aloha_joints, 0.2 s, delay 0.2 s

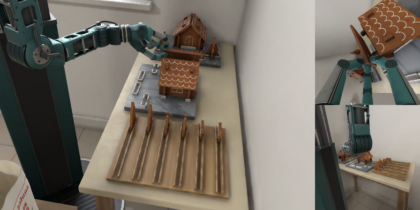R joints -113 -6 91 -99 -49 -61, 45 457 158, 15 82 -55, -49 -43 -76, 4, tips 0 -9 150, 12 7 153, -7 4 150. Torso joints 756. Base. Camera 823 -107 658, -64 45 -62, 54 84 5
[-1.981, -0.098, 1.592, -1.722, -0.863, -1.068, 0.03, 0.000, -0.009, 0.150, 0.012, 0.007, 0.153, -0.007, 0.004, 0.150, 0.756, 0.000, 0.000, 0.000]

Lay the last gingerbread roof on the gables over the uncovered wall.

[-1.985, -0.095, 1.576, -1.740, -0.874, -1.051, 0.00, 0.000, 0.002, 0.143, -0.012, -0.007, 0.137, 0.009, -0.005, 0.139, 0.756, 0.000, 0.000, 0.000]
